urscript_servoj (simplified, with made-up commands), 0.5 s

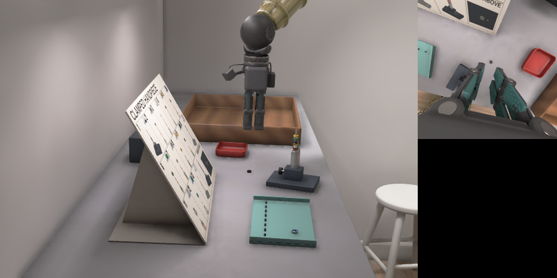R joints 141 51 21 111 -68 -59 49, 672 -409 145, 1 -1 -100, -24 -97 1, 23. Torso joints 646. Camera 1080 918 497, -21 -94 -28, -98 21 2
servoj([2.4639, 0.8889, 0.3654, 1.9375, -1.1926, -1.0215, 0.8567])
rq_move(204)
set_torso([0.646])

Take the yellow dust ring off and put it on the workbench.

servoj([2.5559, 0.8472, 0.3841, 2.0897, -1.1664, -1.0340, 0.9979])
set_torso([0.645])
